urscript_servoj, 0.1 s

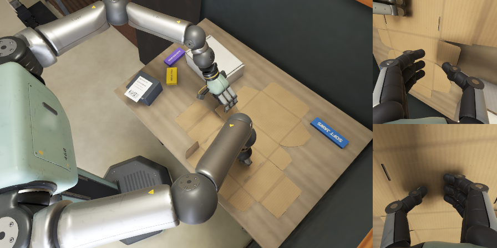R joints 92 13 -126 66 -57 15 34, 624 -138 20, 0 0 -100, -39 92 0, 30, tips 0 -23 144, 23 24 145, 0 24 146, -23 24 146. L joints 79 30 -92 77 -55 2 69, 654 68 91, 19 -42 -89, -35 81 -46, 32, tips 0 23 144, 23 -27 146, 0 -26 147, -23 -27 147. Torso joints 780. Base. Camera 440 -351 967, 4 41 -91, 94 -33 -11
servoj([1.6012, 0.2190, -2.2042, 1.1462, -0.9944, 0.2692, 0.5932]) # right
rq_move(195) # right
set_thumb([0.000, -0.023, 0.144]) # right
set_index([0.023, 0.024, 0.145]) # right
set_middle([0.000, 0.024, 0.146]) # right
set_ring([-0.023, 0.024, 0.146]) # right
servoj([1.3856, 0.5253, -1.6024, 1.3488, -0.9568, 0.0331, 1.2000]) # left
rq_move(191) # left
set_thumb([0.000, 0.023, 0.144]) # left
set_index([0.023, -0.027, 0.146]) # left
set_middle([0.000, -0.026, 0.147]) # left
set_ring([-0.023, -0.027, 0.147]) # left
set_torso([0.780])
set_base([0.000, 0.000, 0.0000])

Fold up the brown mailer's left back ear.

servoj([1.5860, 0.2141, -2.2124, 1.1326, -0.9878, 0.2682, 0.5880]) # right
rq_move(183) # right
set_thumb([0.000, -0.027, 0.145]) # right
set_index([0.023, 0.025, 0.146]) # right
set_middle([0.000, 0.026, 0.146]) # right
set_ring([-0.023, 0.026, 0.146]) # right
servoj([1.3141, 0.6360, -1.6147, 1.4104, -0.8177, 0.0597, 1.1368]) # left
rq_move(182) # left
set_thumb([0.000, 0.028, 0.145]) # left
set_index([0.023, -0.027, 0.147]) # left
set_base([0.000, 0.000, 0.0006])
